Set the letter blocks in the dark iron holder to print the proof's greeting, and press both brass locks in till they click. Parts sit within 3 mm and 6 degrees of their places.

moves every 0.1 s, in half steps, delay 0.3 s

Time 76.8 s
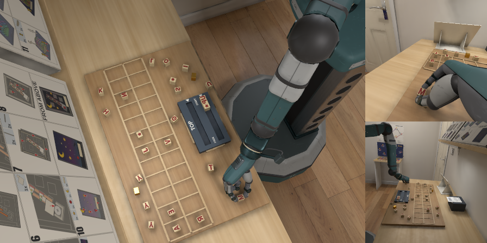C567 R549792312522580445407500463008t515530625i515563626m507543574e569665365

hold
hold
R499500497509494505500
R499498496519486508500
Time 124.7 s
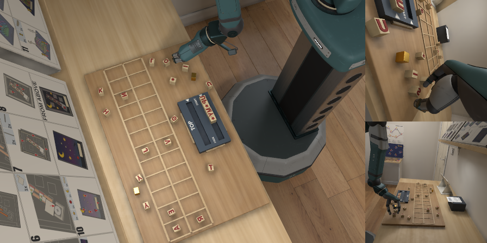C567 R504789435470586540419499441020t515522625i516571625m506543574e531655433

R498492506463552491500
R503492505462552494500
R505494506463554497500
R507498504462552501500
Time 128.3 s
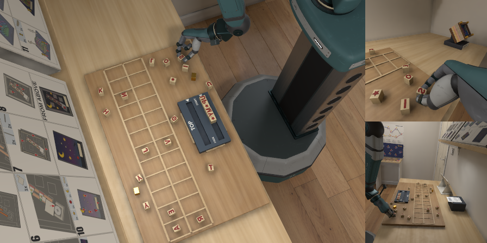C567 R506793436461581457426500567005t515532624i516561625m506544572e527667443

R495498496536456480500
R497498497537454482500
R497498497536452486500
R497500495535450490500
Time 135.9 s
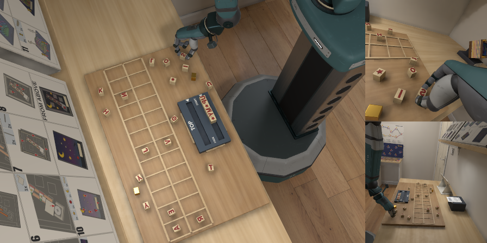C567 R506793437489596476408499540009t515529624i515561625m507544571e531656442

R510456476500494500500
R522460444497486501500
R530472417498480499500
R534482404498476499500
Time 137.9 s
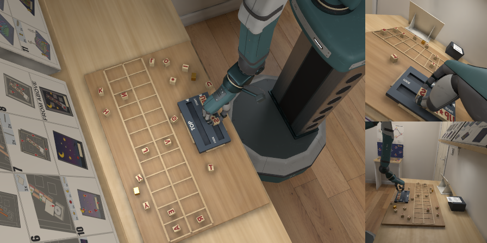C567 R532785371507598482407500462009t515529624i515561625m507544571e550646392

R502508501
R503514499
R501516498501500498500
R500512500
R500510500
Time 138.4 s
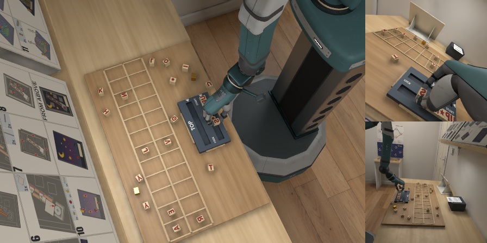C567 R532785370507598482407500462009t515529624i515561625m507544571e550646392

R500508500
R500508500
R500508500
R499508502
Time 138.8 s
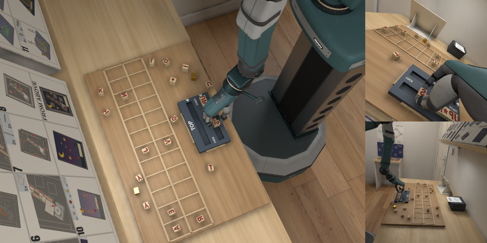C567 R532788370508598482407500462009t515529624i515561625m507544571e549649391

R499508504
R498508508
R497504510502500501500
R498502508
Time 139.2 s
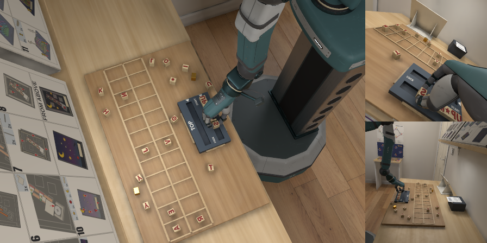C567 R532790370508598482407500462009t515529624i515561625m507544571e548651390

Ri500498500m500500499
R499500502t500501500i500499500
Rt500499500i500501500m500500501
Rt500497500i500503500m500500501
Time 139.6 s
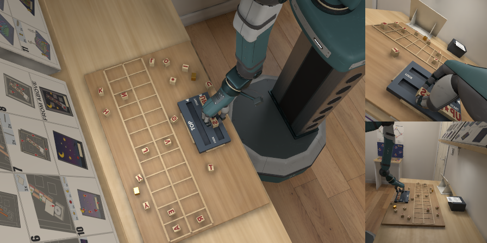C567 R532791371507598483407500462009t515529624i515561625m507544571e547652391

Rt500495500i500505500
hold
hold
hold
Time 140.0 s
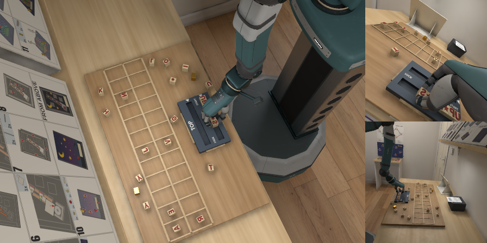C567 R531791372507598483407500462011t515528624i515563625m507544572e547652391

hold
Rt500501500
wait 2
R493480502
R479462506502502501500t500499500
R449468518504506501500i500502500m500500501
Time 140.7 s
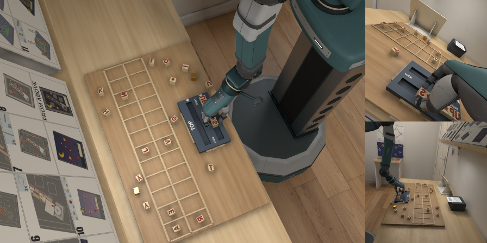C567 R531791372507598483407500462016t515525624i515566625m507544572e547652391

R418486527506510502500
R402492532506512502500m500500502
R397488535506512502500i499501500
R399484536505510504500
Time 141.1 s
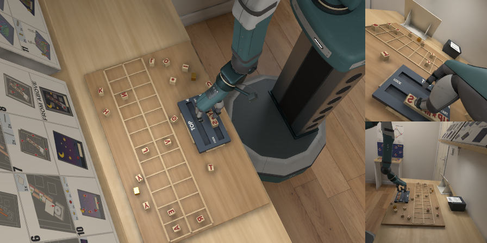C567 R524785374506599485406500465017t515524624i515567625m507544572e548646395

R399484536505508504500i500501500
R399486536506508502500
R398490538506508502500
R398496538506506502500
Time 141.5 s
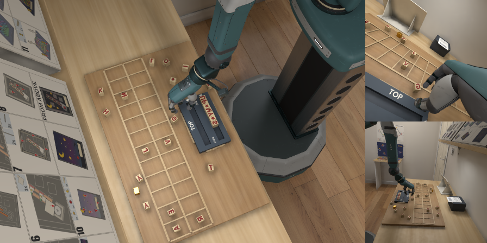C567 R502783381503599488404500473017t515524624i515569625m507544574e543645404

R398502538506504502500
R397506535506504502500
R399510536505502504500
R401512536505502504500
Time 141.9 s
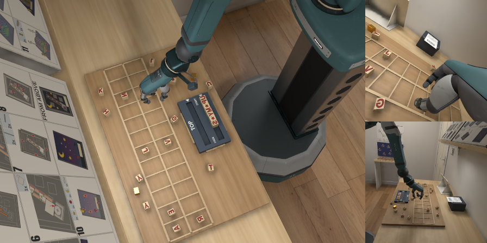C567 R481781388502600493402501478018t515524624i515569625m507544574e539647412

R401514536506502502500
R400512534506502502500
R404510533505500504500
R425512527505500504500
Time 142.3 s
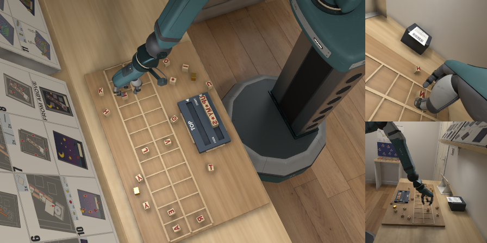C567 R459784395501600497402501480018t515524624i515569625m507544574e533656417

R450512518
R476508509
hold
hold
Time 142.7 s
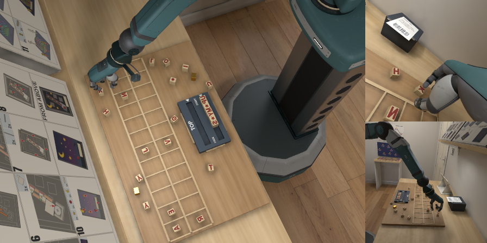C567 R441786401501600501402501481018t515524624i515569625m507544574e528669421

hold
R494504494502496501500
R487508488502494501500
R491516489
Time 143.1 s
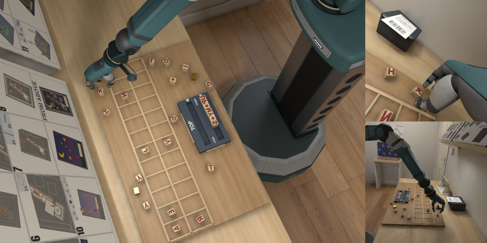C567 R439787402500600501402500481018t515524624i515569625m507544574e527672422

R497522497
R500522500
R500518500t501505500i500495500
hold
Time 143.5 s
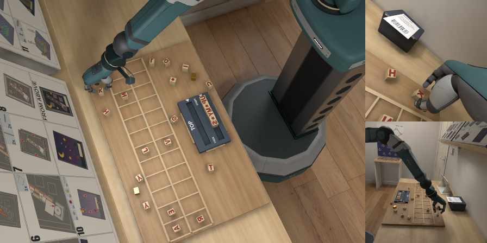C567 R437789400500600502402500478018t515524624i515569625m507544574e527675421

R500504500t500504500i500495500
Rt500504500i500495500
Ri500495500
Rt500504500i501494500
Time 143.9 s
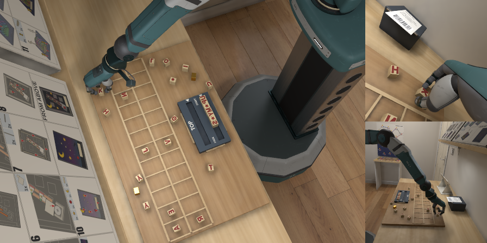C567 R437793400499600502402500479012t515528624i515565626m507544574e526678421

Rt500504500i501494500
Rt500501500i500498499
Rt500502499i500497498m500499499
Ri500498499m500499498
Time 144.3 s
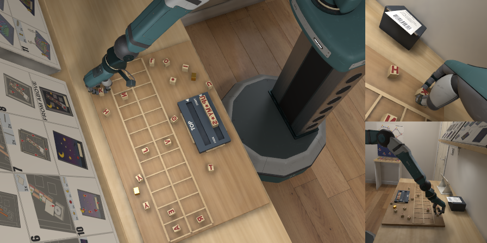C567 R437793400499600502402500479006t515531624i516560626m507544574e526678421

R500500500498502499500m500500497
R499500502490514499500
R499502502480530498500
R501502504469542499500
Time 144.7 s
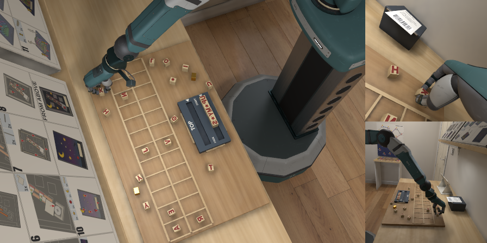C567 R437793400499600502402500479006t515531624i516559625m507543573e526678421

R501502504465548499500
R503504505461548503500
R503504505460548508500
R505504504459546512500
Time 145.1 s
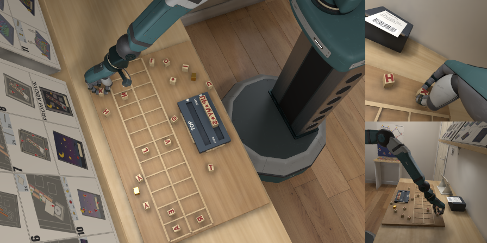C567 R437793400499599485400499503006t515531624i516559626m507544571e526678421

R505506504457542516500
R505508504461536517500
R504506501467528517500t500501500
R502504501480514511500i500499500
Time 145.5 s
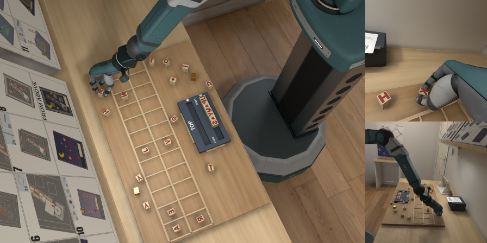C567 R437793400483589458407499537006t515531624i516559626m507544571e526678423

Rt500499500i500501500
Rt500497500i500504500
R500500500500500500500t500495500i499506500
Rt500493500i499510500m500500502
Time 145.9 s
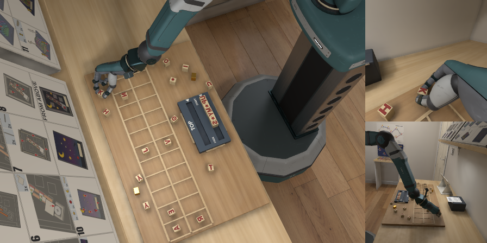C567 R437794400467577446414500552006t515531624i516560626m507544571e526680423

Rt500496500i500507500
hold
Rm499500502
hold
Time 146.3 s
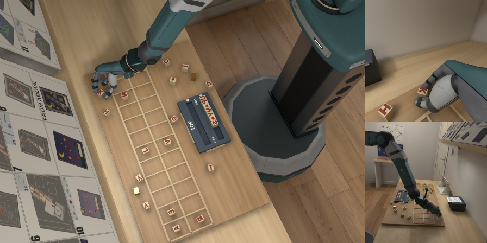C567 R437794400467577446414500552016t515525624i515567626m507544572e526681423

R500498500t500499500i499501500
R500484500505496497500
R498472499513490491500i500501500
R495474496529476486500t500499500
R494484494541462481500
R494490492548454481500
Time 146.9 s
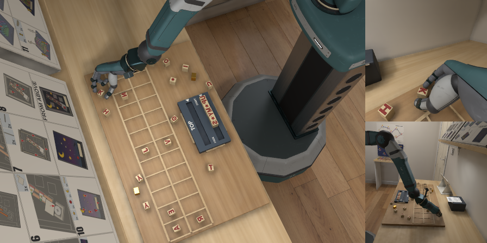C567 R437793400468578446414500551019t515524624i515570626m506544574e526679423

R494492492548450486500
R496492492546446493500
R498494493543444497500
R500494492542444500500
